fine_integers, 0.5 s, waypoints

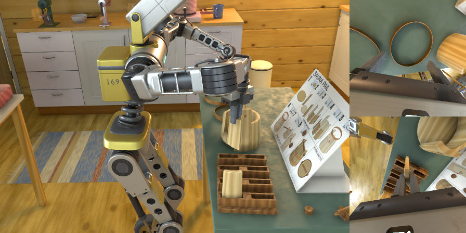R 368 -123 986, -4 -4 -100, 78 62 -5, 12. L 386 315 884, 1 -39 -92, 2 -92 39, 110. Base. Camera 230 -1203 1581, -7 88 -47, 100 5 -4
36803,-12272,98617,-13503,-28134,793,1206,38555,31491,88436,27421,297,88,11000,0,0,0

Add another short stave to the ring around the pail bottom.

31730,-1629,96644,-20970,-22746,819,4,38519,31511,88377,27416,295,85,11000,1,-7,4
